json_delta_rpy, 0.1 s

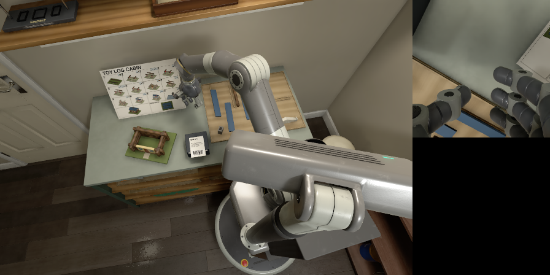R 666 210 131, 0 0 -100, 92 40 0, 25, tips 0 -26 176, 30 24 178, 0 23 178, -30 24 178. Base. Camera -70 266 1137, 45 -6 -89, -27 -96 -7

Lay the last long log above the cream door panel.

{"arm": {"position": {"x": 8.2, "y": -28.7, "z": 0.1}, "rotation": {"roll": -0.2, "pitch": 0.1, "yaw": 6.7}}}
